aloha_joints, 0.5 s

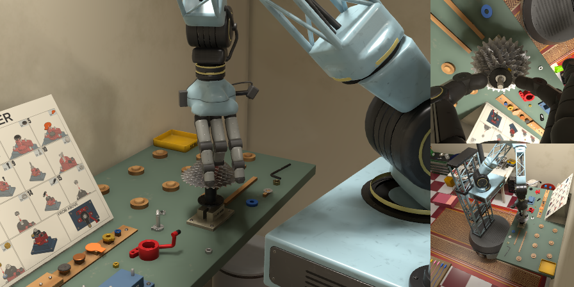R joints -50 41 -73 131 55 50 155, 523 -72 146, 0 0 -100, -82 58 0, 43, tips 0 -36 158, 30 106 170, 0 31 160, -30 105 171. Torso joints 510. Camera -206 791 618, 60 -72 -36, -77 -64 0
[-0.865, 0.721, -1.268, 2.288, 0.962, 0.875, 2.702, 0.28, 0.000, -0.036, 0.158, 0.030, 0.106, 0.170, 0.000, 0.031, 0.160, -0.030, 0.105, 0.171, 0.510]

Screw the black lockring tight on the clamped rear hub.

[-0.807, 0.617, -1.163, 2.289, 0.850, 0.781, 2.252, 0.28, 0.000, -0.034, 0.158, 0.030, 0.124, 0.158, 0.000, 0.031, 0.160, -0.030, 0.123, 0.158, 0.510]
